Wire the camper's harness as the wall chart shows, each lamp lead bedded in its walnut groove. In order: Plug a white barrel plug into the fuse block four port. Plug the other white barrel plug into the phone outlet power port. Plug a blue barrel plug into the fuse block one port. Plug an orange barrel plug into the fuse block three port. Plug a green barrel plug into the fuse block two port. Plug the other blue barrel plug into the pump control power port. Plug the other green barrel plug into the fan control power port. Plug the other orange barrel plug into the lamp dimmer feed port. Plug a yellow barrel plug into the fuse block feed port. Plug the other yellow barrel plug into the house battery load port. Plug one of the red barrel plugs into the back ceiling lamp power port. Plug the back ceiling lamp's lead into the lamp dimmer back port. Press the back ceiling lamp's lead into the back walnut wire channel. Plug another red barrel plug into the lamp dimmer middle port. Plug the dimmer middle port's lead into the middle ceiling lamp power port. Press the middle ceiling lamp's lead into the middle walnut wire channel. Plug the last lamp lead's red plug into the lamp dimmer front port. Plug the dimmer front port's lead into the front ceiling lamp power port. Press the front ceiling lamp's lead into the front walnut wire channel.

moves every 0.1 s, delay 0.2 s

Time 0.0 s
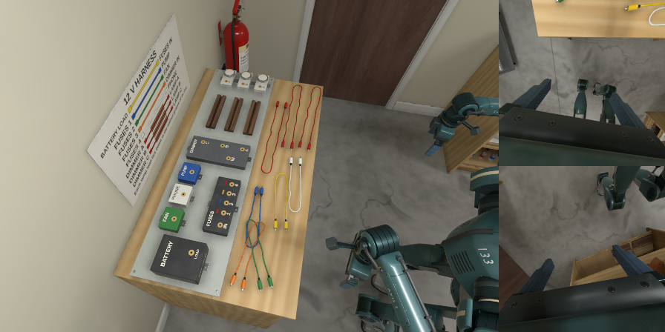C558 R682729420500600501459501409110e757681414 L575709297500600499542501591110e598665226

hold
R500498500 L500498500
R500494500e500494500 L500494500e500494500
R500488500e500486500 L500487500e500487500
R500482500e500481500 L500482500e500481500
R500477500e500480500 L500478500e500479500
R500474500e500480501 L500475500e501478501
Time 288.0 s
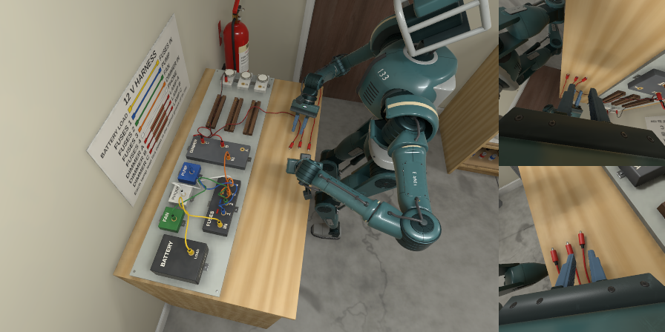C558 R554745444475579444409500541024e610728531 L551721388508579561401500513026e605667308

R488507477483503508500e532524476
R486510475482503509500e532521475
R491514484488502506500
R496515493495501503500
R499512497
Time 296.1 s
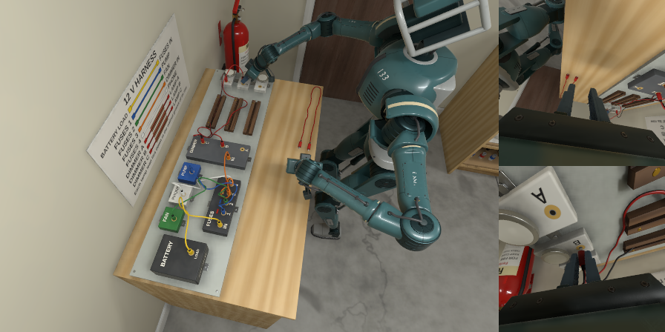C558 R495741522447582522462500408013e588686549 L551721388508579561401500513026e605667308

R498506500
R499508500499500499500
R499510500499500497500
R499512500499500497500
R500514500499500498500
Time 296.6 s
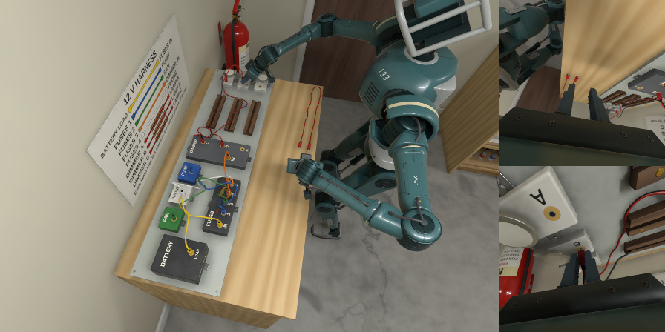C558 R495742522448582522462500408013e588687548 L551721388508579561401500513026e605667308

R500516500
hold
hold
R501506500498500497500
R501502500
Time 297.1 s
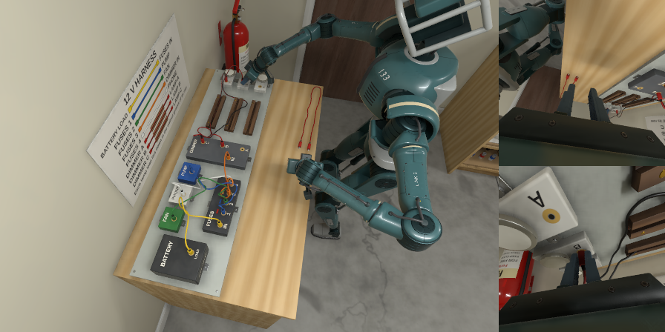C558 R495744522449583522462500408013e587687547 L551721388508579561401499513026e605667308

R501501500
hold
hold
R501501499500500499513
hold
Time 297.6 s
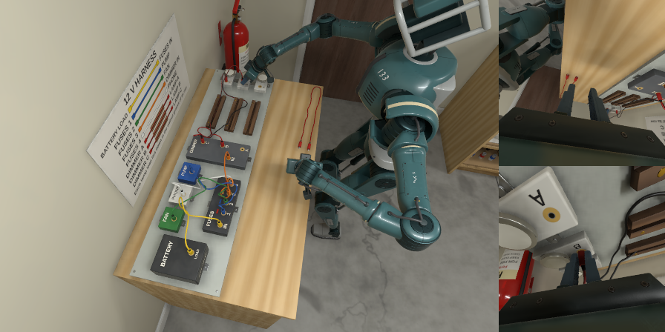C558 R495744522450584520462500408013e587687548 L551721388508579561401500513026e605667308

R501499500
hold
hold
R500499500
R503493499
R508482497
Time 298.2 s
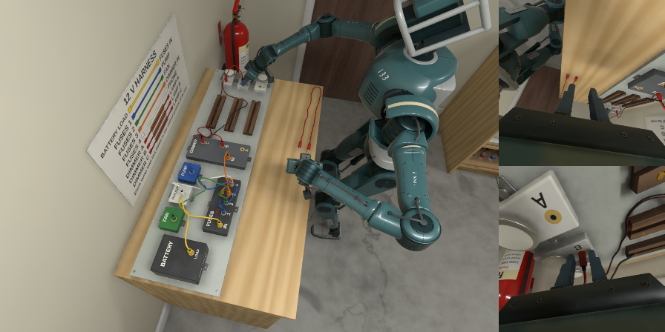C558 R495744522451585520462500408026e587687548 L551721388508579561401500513026e605667308

R511469495e505485510
R513456494e504478511
R516449496499501499503e505477511
R519450498496504498500e507480511
R526462500491510495500e509484511
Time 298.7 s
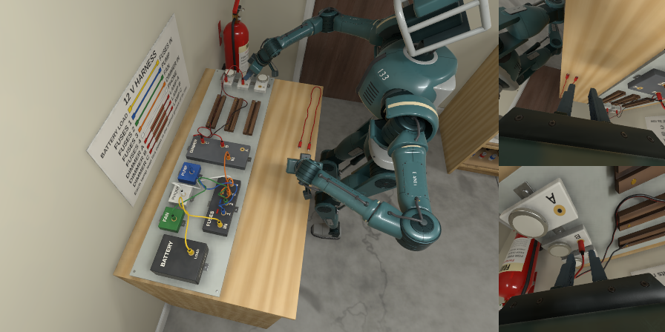C558 R500731520450584520462500408026e589681551 L551721388508579561401500513026e605667308

R535480501486515493500
R540495501483518492500
R542503501482519491500
R542506501482520490500
R541506501482520490500
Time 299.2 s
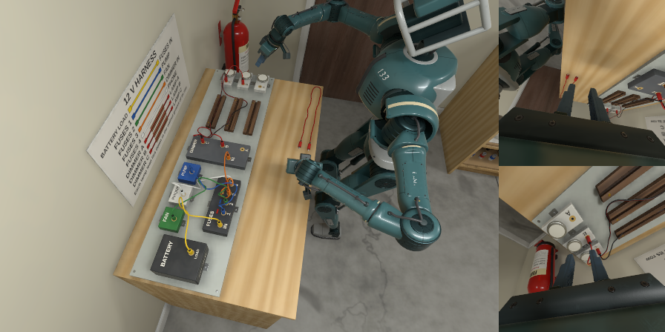C558 R516714520461591512443486419029e596675559 L551721388508579561401500513026e605667308

R541506501482519491500
R541506500482519491500
R541506500482520490500e536499515
R541505500481520490500e539495514
R539504500482519491500
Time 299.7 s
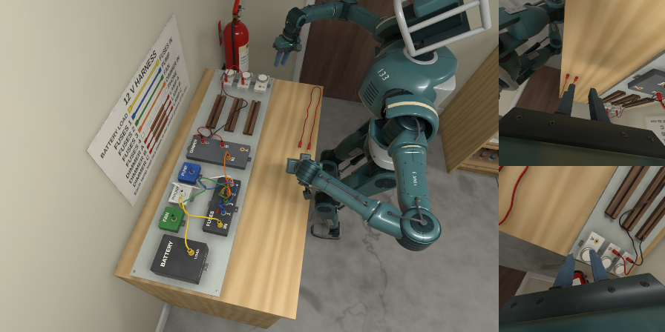C558 R538717520477597491416476451029e611678567 L551721388508579561401500513026e605667308

R539504500482518491500
R539504500482519491500
R539503500482519491500
R538503500482519491500
R537503500482518492500
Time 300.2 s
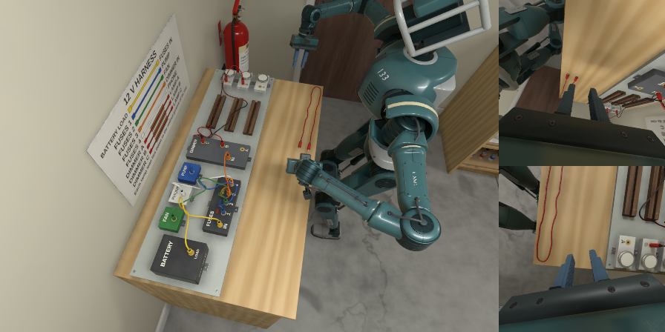C558 R560720521485592464402481493029e635674574 L551721388508579561401500513026e605667308

R533502500484516493500
R525501500488513494500
R515501500492508496500
R506500500497503498500
hold
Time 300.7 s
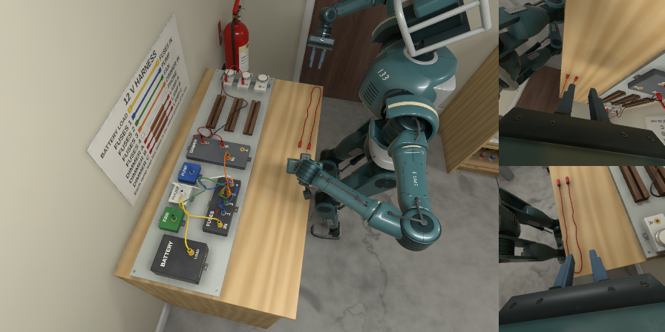C558 R578721521482580443404498527029e659663572 L551721388508579561401500513026e605667308

hold
hold
B500495500
B500486501
B500479502
